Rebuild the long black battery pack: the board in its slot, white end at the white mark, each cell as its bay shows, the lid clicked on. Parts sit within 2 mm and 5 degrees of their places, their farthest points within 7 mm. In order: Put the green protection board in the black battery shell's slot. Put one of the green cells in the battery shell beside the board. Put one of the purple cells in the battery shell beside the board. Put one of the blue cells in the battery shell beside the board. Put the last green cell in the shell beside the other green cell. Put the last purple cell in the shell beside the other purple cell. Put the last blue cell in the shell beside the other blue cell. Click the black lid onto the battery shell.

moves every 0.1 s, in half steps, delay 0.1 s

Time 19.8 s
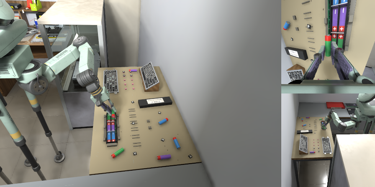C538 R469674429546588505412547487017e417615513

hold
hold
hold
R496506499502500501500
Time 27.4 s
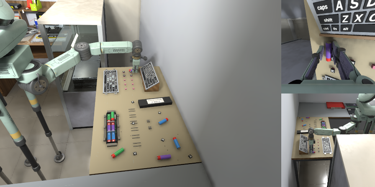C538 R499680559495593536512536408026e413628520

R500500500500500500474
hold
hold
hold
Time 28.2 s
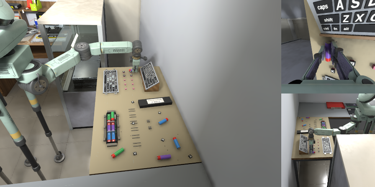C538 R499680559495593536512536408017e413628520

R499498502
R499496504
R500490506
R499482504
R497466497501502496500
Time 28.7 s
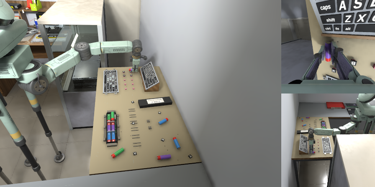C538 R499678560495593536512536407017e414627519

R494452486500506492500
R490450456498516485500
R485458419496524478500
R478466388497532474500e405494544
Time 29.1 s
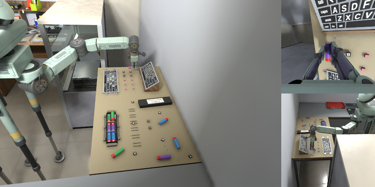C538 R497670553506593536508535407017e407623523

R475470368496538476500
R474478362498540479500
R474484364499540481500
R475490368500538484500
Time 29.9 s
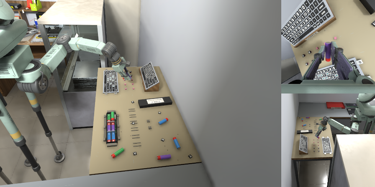C538 R487662496546587520464538415017e383622532

R479500369503536503500e538498490
R479502367503536503500
R479504367501536502500
R480506365501536504500
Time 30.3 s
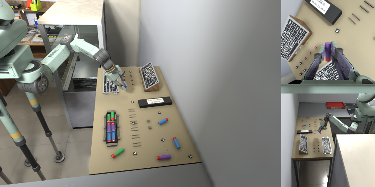C538 R482663472548587511446540426017e389621530

R479508367501536504500
R477512367501536502500
R479514369503536503500
R479516369505536504500
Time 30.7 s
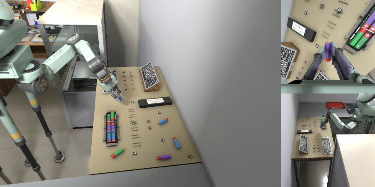C538 R477665441547588500426539445017e407618521

R481518374508536502500
R482522387512534501500
R484524402516532500500
R487526420523528500500
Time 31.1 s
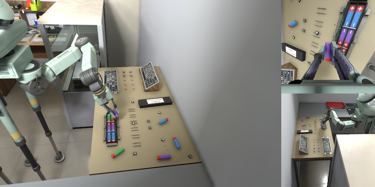C538 R474669417545589496415542468017e424614507

R490524439525524499500
R495518459523516498500e544486438
R496514476517508499500e536504454
R497508489511502499500e524512474
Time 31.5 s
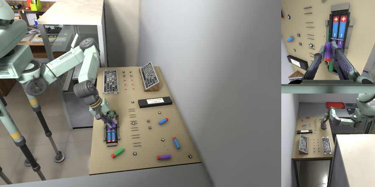C538 R472674408546589505412546486017e434611494

Re509506490
hold
hold
R498506499
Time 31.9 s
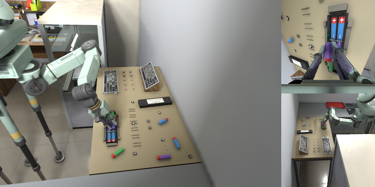C538 R472674407546588507413547487017e435612492

R496512499
R494516498
R496514499
R498510499
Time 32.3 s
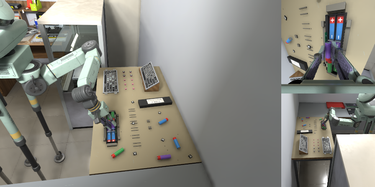C538 R471676407546588507413547487017e435613492

R500506500500500500510
R500504500500500500506
hold
hold
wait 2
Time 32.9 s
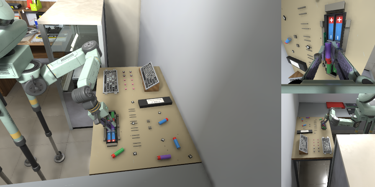C538 R471677407547588507413547487017e436613492

hold
hold
hold
hold
R496496499
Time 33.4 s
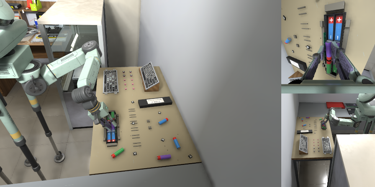C538 R471677407546588507413547487022e436613492

R494488500499500504500
R498486508498500522500
R505488518494500542488
R509492519492500550500
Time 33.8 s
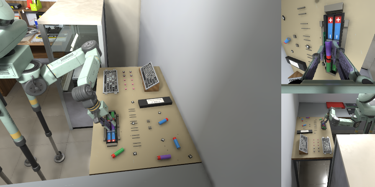C538 R470675407541591506410542487023e435613493

R508494515493500542477
R504498507495500524500
hold
hold
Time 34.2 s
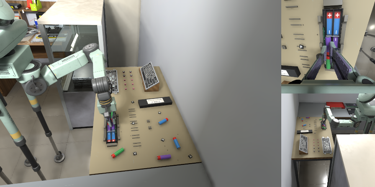C538 R472674411514599501402514486000e435618495

R500502500
R500508500
R500516500
R500518500
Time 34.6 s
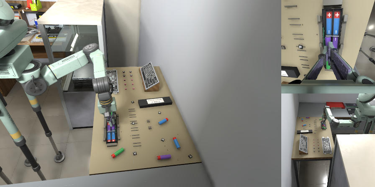C538 R472675411514599502402514486000e435618495

R500518500
R501518502
R503520503502500501500
hold
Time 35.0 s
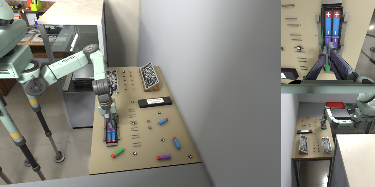C538 R472677410514599501402514486000e436620495

hold
R502506501
R500496500
R500488500
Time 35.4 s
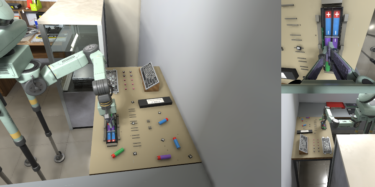C538 R472677410514599502402514486000e436619495

R502478501498498499520
R513470504492488492500
R527466508485478481500
R546466513480464476500
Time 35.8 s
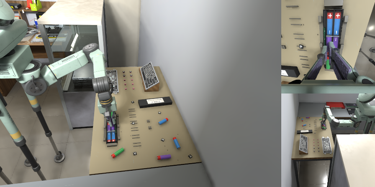C538 R474672411518598499404517480010e433617498

R564472516474450476500
R578480518469440477500
R578486518468438481500e491518518
R577490515469438483500e499522510
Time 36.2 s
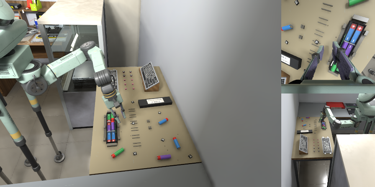C538 R485667414534594492418525448026e430618502

R581494516468438487500
R582498517469438491500
R582500517468438497500
R582502517468440503500
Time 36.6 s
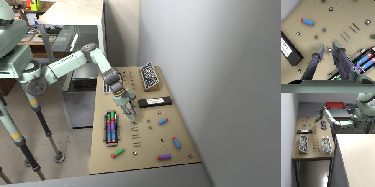C538 R502666417546588490452515414026e431622503

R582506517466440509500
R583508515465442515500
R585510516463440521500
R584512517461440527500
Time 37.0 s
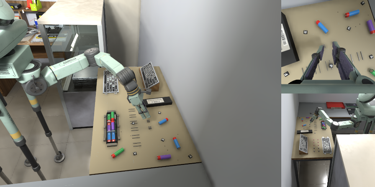C538 R521667421544589488499487401026e438628495

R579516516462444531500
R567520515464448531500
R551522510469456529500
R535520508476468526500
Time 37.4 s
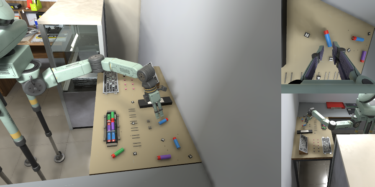C538 R535670424532593480537468413026e443632487

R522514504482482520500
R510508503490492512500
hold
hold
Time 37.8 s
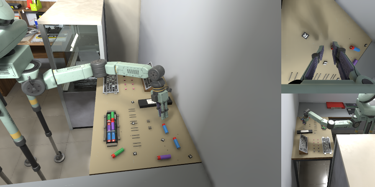C538 R541673426521594471556465425026e447634479

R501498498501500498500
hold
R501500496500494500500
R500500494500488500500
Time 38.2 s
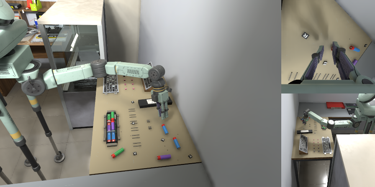C538 R541673426521593471556464425026e447634479

R499500487500476500500
R499500481500464500500
R499500475500454500500
R500500471501448498500
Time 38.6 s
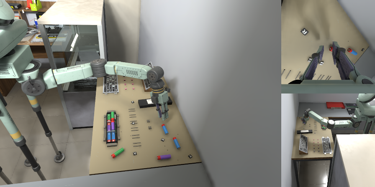C538 R541673423525593475567464435026e447634480

R500498471501446498500
R500498471500446500500
R500500471498446499500
R498500470498446499500
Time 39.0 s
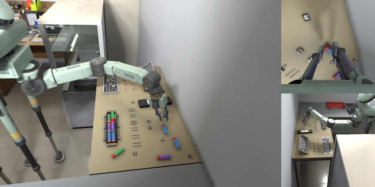C538 R541673417534593488588464469026e448630475

R498500470500446500500
R499498473500448500500
R499500473500452500500
R498500479500458500500
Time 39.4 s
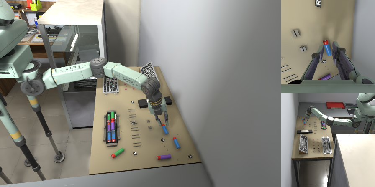C538 R540673411536593500593464500026e450627469

R499500483500468500500
R499500489500480500500
hold
R500500500500498500500
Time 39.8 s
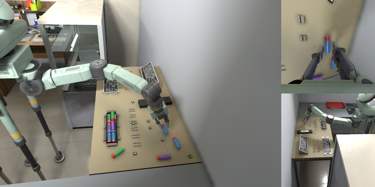C538 R540673408535593508591464522026e451626462

hold
hold
R504506499
R506514500
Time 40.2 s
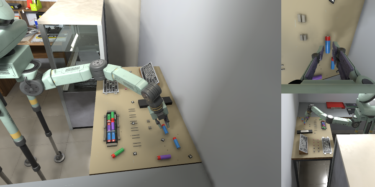C538 R540673408535593509590464523026e451626461

R508526500
R510530501500498500500
R510528503
R508520502
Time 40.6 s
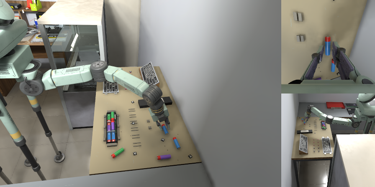C538 R542677408535593509590464523026e452628460

R506512502
hold
hold
R500500500500502500474
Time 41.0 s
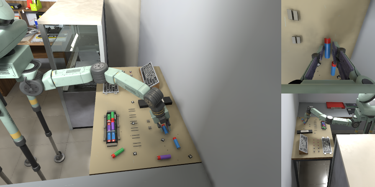C538 R543680408535593509590464524026e452630460

hold
R500502500500500500500
hold
hold
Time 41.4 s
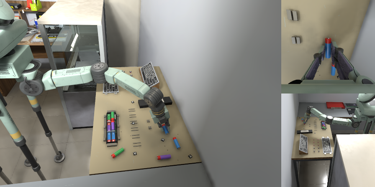C538 R543680408535593509590464523018e452630460

hold
hold
hold
R500492500
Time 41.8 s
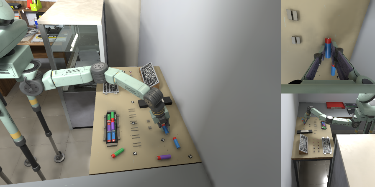C538 R543680408535593509590464523017e452630460

R498482499
R496466499499504498500
R490456497497510495500
R478458498499522489500e487490553
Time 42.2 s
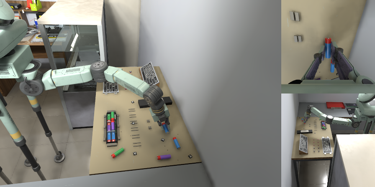C538 R542674408537593507590462520017e451627462

R464468496500536485500
R454478495505552483500
R450482494511560482500
R450486492517564484500
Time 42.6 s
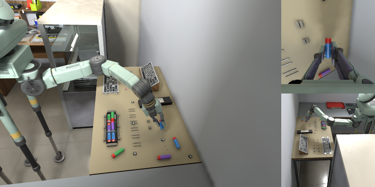C538 R535669407547588497588453494017e448626474

R450490492521564485500
R450492492526564489500
R451492490527562491500
R449494490531562492500
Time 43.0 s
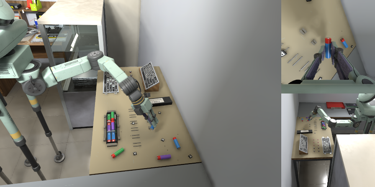C538 R523667405553584487566450444017e442624488

R451496490533560493500
R451498490533560493500
R451498490533558493500
R449498490536560491500
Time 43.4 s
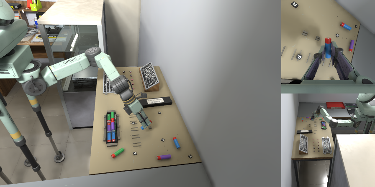C538 R514666403552584485536462415017e439621491

R449500490536562491500
R449500488535562493500
R451502490533560493500
R451502490533560493500
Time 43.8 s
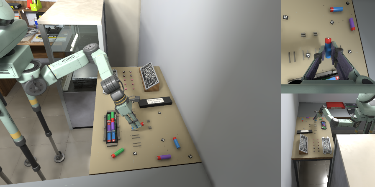C538 R503666401550585484493485401017e437617493

R451504490533560493500
R451506488533560493500
R451506488536562491500
R451508490538560492500
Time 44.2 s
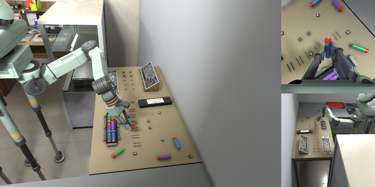C538 R493667398548586483452510413017e434614494

R449510490541560493500e510504488
R451512488545556496500e519508478
R454516487549556497500e524506467
R456518486549552497500e526502458
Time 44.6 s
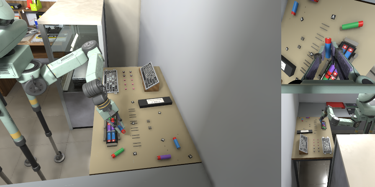C538 R482669396546588490422535448017e436613492

R460520487544544498500e524494453
R468520489538530498500e520484450
R481516495529516500500e518494457
R491508495516508500500e513504475
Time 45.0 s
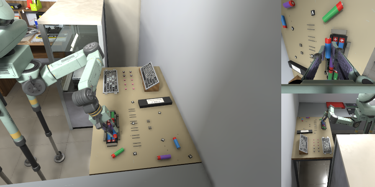C538 R474673394547588505413547485017e441611480

Re507506491
R500498500
hold
R500502500
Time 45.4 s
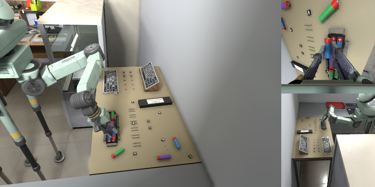C538 R474674394546588507412547488017e442612479

R498506499
R494512498500498500500
R494514498
R496516499
